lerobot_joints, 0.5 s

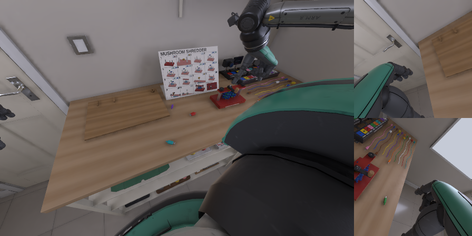R joints 44 121 -37 126 -95 106 -55, 245 -525 294, 1 1 -100, -40 -92 -1, 72, tips 15 -12 123, 15 105 124, 6 44 75, -10 40 66, -21 39 60. L joints 54 42 -30 118 45 -105 42, 487 189 280, 0 0 -100, -100 0 0, 96, tips 15 12 123, 21 -106 124, 4 -106 125, -13 -107 122, -28 -104 102. Torso joints 349. Base. Head -37 46. Camera 79 -48 526, 53 -42 -74, -60 -80 2
{"right_j1.pos": 43.8, "right_j2.pos": 121.5, "right_j3.pos": -36.7, "right_j4.pos": 125.6, "right_j5.pos": -95.1, "right_j6.pos": 105.9, "right_j7.pos": -55.2, "right_grip.pos": 75, "right_thumb_x.pos": 14.8, "right_thumb_y.pos": -12.4, "right_thumb_z.pos": 122.9, "right_index_x.pos": 15.4, "right_index_y.pos": 104.6, "right_index_z.pos": 124.1, "right_middle_x.pos": 6.0, "right_middle_y.pos": 43.9, "right_middle_z.pos": 74.7, "right_ring_x.pos": -9.6, "right_ring_y.pos": 40.4, "right_ring_z.pos": 65.9, "right_little_x.pos": -21.3, "right_little_y.pos": 38.7, "right_little_z.pos": 59.5, "left_j1.pos": 54.0, "left_j2.pos": 41.6, "left_j3.pos": -30.3, "left_j4.pos": 118.0, "left_j5.pos": 45.0, "left_j6.pos": -104.5, "left_j7.pos": 41.8, "left_grip.pos": 100, "left_thumb_x.pos": 15.1, "left_thumb_y.pos": 12.0, "left_thumb_z.pos": 123.1, "left_index_x.pos": 21.1, "left_index_y.pos": -105.7, "left_index_z.pos": 124.2, "left_middle_x.pos": 4.0, "left_middle_y.pos": -106.2, "left_middle_z.pos": 125.3, "left_ring_x.pos": -12.5, "left_ring_y.pos": -106.9, "left_ring_z.pos": 121.5, "left_little_x.pos": -28.1, "left_little_y.pos": -104.4, "left_little_z.pos": 102.2, "t1.pos": 349.3, "forward.pos": 0.0, "left.pos": 0.0, "turn_left.pos": 0.0, "pan.pos": -37.1, "tilt.pos": 45.9}

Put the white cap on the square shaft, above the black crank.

{"right_j1.pos": 44.0, "right_j2.pos": 121.6, "right_j3.pos": -36.9, "right_j4.pos": 125.6, "right_j5.pos": -95.1, "right_j6.pos": 105.7, "right_j7.pos": -55.3, "right_grip.pos": 74, "right_thumb_x.pos": 14.8, "right_thumb_y.pos": -12.0, "right_thumb_z.pos": 123.5, "right_index_x.pos": 15.3, "right_index_y.pos": 105.7, "right_index_z.pos": 124.0, "right_middle_x.pos": 6.0, "right_middle_y.pos": 43.5, "right_middle_z.pos": 74.9, "right_ring_x.pos": -9.7, "right_ring_y.pos": 40.4, "right_ring_z.pos": 65.7, "right_little_x.pos": -21.1, "right_little_y.pos": 38.7, "right_little_z.pos": 59.5, "left_j1.pos": 54.1, "left_j2.pos": 41.5, "left_j3.pos": -30.4, "left_j4.pos": 118.0, "left_j5.pos": 44.9, "left_j6.pos": -104.6, "left_j7.pos": 41.9, "left_grip.pos": 100, "left_thumb_x.pos": 15.0, "left_thumb_y.pos": 12.0, "left_thumb_z.pos": 123.1, "left_index_x.pos": 21.1, "left_index_y.pos": -105.6, "left_index_z.pos": 124.2, "left_middle_x.pos": 4.0, "left_middle_y.pos": -106.2, "left_middle_z.pos": 125.3, "left_ring_x.pos": -12.6, "left_ring_y.pos": -106.9, "left_ring_z.pos": 121.5, "left_little_x.pos": -28.1, "left_little_y.pos": -104.4, "left_little_z.pos": 102.2, "t1.pos": 349.3, "forward.pos": -45.0, "left.pos": -56.5, "turn_left.pos": 6.1, "pan.pos": -37.2, "tilt.pos": 45.8}
